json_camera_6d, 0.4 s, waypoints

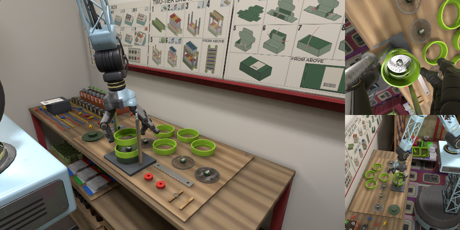R -168 68 819, 12 90 41, 95 -22 21, 94, tips 0 -63 176, 30 96 176, 0 54 178, -30 105 172. Base. Camera 1275, -2 -93 -38
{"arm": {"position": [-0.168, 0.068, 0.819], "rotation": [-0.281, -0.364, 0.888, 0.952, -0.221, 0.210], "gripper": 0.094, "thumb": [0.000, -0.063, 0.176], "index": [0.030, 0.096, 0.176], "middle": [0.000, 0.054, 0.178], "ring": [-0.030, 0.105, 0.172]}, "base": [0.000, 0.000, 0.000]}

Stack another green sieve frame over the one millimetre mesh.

{"arm": {"position": [-0.171, 0.069, 0.816], "rotation": [-0.279, -0.359, 0.891, 0.953, -0.220, 0.210], "gripper": 0.078, "thumb": [0.000, -0.049, 0.176], "index": [0.030, 0.095, 0.176], "middle": [0.000, 0.032, 0.176], "ring": [-0.030, 0.108, 0.170]}, "base": [0.000, 0.000, -0.001]}
